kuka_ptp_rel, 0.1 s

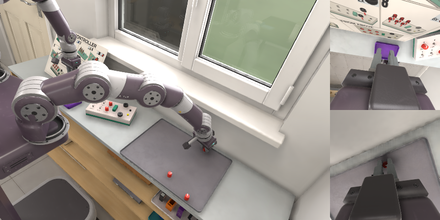R joints 38 69 19 45 27 25 -48, 571 -539 766, 43 -9 -90, -21 -98 0, 16. L joints 0 17 38 101 0 23 -1, 401 189 861, 0 0 -100, 0 -100 0, 22. Torso joints 683. Base. Camera -138 -718 1507, 66 40 -63, 60 -79 13

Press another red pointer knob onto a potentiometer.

R: PTP_REL {A1 0.33, A2 -4.09, A3 2.17, A4 2.85, A5 1.19, A6 -0.73, A7 -1.56}
R: GRIP(0.0)
L: PTP_REL {A1 0.05, A2 -0.06, A3 0.03, A4 0.07, A5 0.04, A6 -0.06, A7 -0.08}
